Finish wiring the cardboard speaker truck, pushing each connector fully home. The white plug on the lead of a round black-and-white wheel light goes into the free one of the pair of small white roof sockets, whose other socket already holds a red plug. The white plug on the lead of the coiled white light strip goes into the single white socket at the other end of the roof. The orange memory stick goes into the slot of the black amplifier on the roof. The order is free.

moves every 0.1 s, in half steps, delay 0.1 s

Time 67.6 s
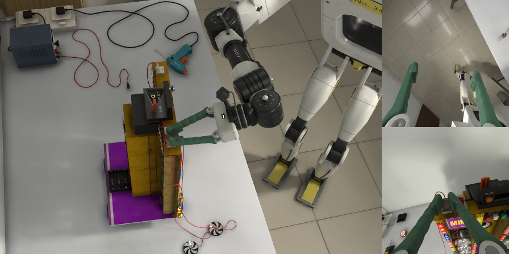C557 R499763411406531484485505599012e538761506 L701720363498600497415500553124e695677436

hold
hold
hold
hold
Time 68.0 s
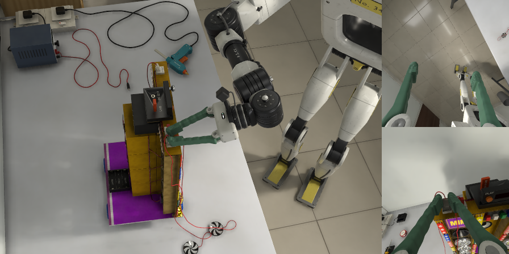C557 R499763411406531484485505599012e538762506 L701720363498600497415500553124e695677436

hold
R500502498
R500502498500500502500
R500502500500500504500
hold
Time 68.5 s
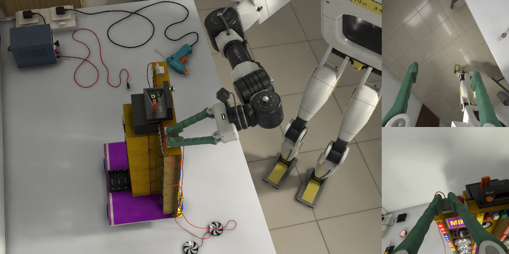C557 R499763411406530484485505599012e538761506 L701720363498600497415500553124e695677436

hold
hold
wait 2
R502502498502500506500
R502504498503500512500
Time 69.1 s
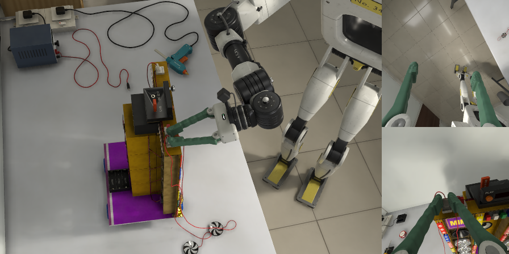C557 R499763411406530484485505599012e538761506 L701720363498600497415500553124e695677436

R502504500503500514500
R502506500505500512500
R502508500502500508500
R500508500500500506500
